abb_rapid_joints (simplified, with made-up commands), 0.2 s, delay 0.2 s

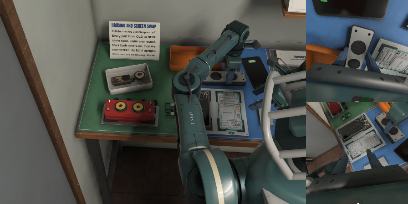R joints 123 44 -101 135 -85 52 35, 349 -29 136, 30 51 -81, 86 -51 -1, 57. L joints 92 -1 -87 50 90 -93 -49, 561 -22 33, 0 0 -100, -98 18 0, 52. Torso joints 286. Base. Camera -308 417 1010, 62 -11 -77, -17 -98 0
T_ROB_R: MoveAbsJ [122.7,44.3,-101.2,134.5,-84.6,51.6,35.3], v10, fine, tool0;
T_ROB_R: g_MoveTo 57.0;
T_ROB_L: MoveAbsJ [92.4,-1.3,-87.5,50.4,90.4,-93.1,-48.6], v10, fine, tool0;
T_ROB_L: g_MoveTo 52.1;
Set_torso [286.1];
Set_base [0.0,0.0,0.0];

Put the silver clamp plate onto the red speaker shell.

T_ROB_R: MoveAbsJ [122.7,44.3,-101.2,134.5,-84.7,51.5,35.3], v10, fine, tool0;
T_ROB_L: MoveAbsJ [95.3,-1.4,-87.8,49.8,92.8,-94.7,-49.0], v80, fine, tool0;
T_ROB_L: g_MoveTo 44.3;
